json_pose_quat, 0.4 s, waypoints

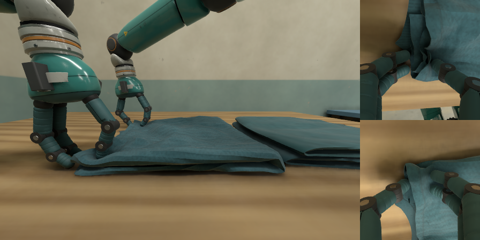R 609 -50 22, -5 -13 -99, -36 -92 13, 27, tips 0 -23 145, 12 23 147, -12 21 147. L 406 39 21, -5 -11 -99, -36 -93 12, 29, tips 0 25 146, 12 -22 147, -12 -22 147. Base. Head -22 12. Camera 174 -35 117, 91 -36 -21, -37 -93 0
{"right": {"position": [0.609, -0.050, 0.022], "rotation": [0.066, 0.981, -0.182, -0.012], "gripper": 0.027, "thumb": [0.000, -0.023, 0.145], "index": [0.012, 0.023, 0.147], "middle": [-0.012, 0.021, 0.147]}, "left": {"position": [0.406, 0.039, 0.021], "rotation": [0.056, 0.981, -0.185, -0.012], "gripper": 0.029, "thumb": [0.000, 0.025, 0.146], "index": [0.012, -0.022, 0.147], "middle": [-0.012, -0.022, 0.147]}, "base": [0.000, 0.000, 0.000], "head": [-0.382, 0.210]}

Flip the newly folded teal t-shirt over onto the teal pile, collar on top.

{"right": {"position": [0.608, -0.052, 0.021], "rotation": [0.082, 0.980, -0.179, -0.014], "gripper": 0.013, "thumb": [0.000, -0.015, 0.146], "index": [0.012, 0.014, 0.146], "middle": [-0.012, 0.014, 0.147]}, "left": {"position": [0.405, 0.036, 0.019], "rotation": [0.070, 0.980, -0.186, -0.013], "gripper": 0.015, "thumb": [0.000, 0.019, 0.146], "index": [0.012, -0.013, 0.147], "middle": [-0.012, -0.014, 0.147]}, "head": [-0.380, 0.210]}
